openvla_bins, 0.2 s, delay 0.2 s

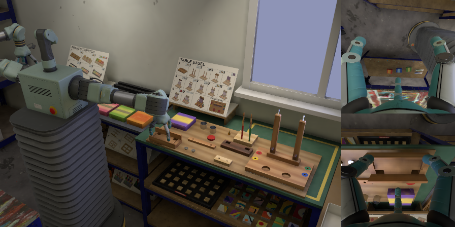R -42 111 1906, 9 81 58, -46 -48 74, 115, tips 0 -66 146, 57 33 146, -57 33 147. L -902 -283 2098, 3 87 50, 100 -4 0, 142, tips 0 82 147, 71 -41 147, -71 -41 147. Base. Camera 1131, -3 -86 -50

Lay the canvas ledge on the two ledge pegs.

129 135 132 128 128 128 206 128 128 128 128 128 128 128 128 128 128 128 128 128 128 128 255 128 128 128 128 128 128 128 128 128 128 128 128
